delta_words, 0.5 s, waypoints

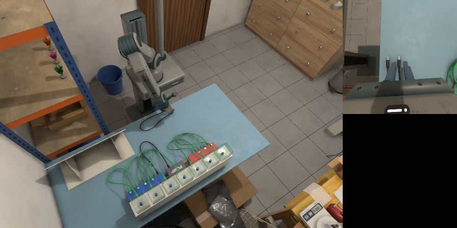R 17 1207 795, 34 91 24, 59 -1 -81, 20. Base. Camera 1266, 2 84 53, 100 -2 0

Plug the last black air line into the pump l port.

R left 2 down 45 away 4 tipaway 3 cw 5 tipright 3 B500500500
